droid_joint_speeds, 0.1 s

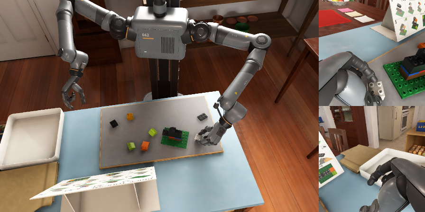R joints 64 127 -74 131 -121 31 -62, 499 -361 162, 53 41 -74, 62 -78 1, 27, tips 17 16 123, 26 76 124, 6 44 75, -13 40 67. L joints 41 88 -56 110 114 -31 21, 553 250 33, -18 -60 -78, -98 16 10, 14, tips 16 -25 123, 25 -66 125, 6 -44 72, -13 -40 64. Torso joints 560. Base. Camera 1116 147 1029, -59 -10 -80, -12 99 -3

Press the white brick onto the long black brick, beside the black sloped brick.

[0.00, 0.00, 0.00, 0.00, 0.00, 0.00, 0.00, 0.72, 0.000, 0.000, 0.000, 0.000, 0.000, 0.000, 0.000, 0.000, 0.000, 0.000, 0.000, 0.000, 0.00, 0.00, 0.00, 0.00, 0.00, 0.00, 0.00, 0.99, 0.000, 0.000, 0.000, 0.000, 0.000, 0.000, 0.000, 0.000, 0.000, 0.000, 0.000, -0.010, 0.000, 0.000, 0.000, 0.00]
